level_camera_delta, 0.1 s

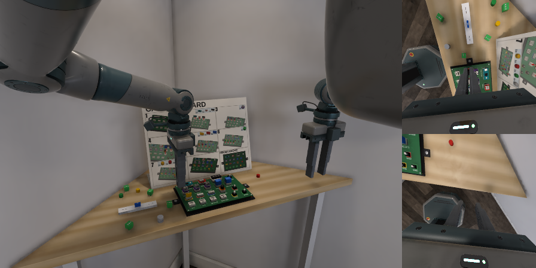R 370 352 645, 0 100 0, 93 0 36, 40. L -66 375 622, 0 100 0, -35 0 94, 4. Base. Camera 449, 0 32 95, 100 0 0

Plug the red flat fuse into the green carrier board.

R501500500 L551512509500500500496 B500500500
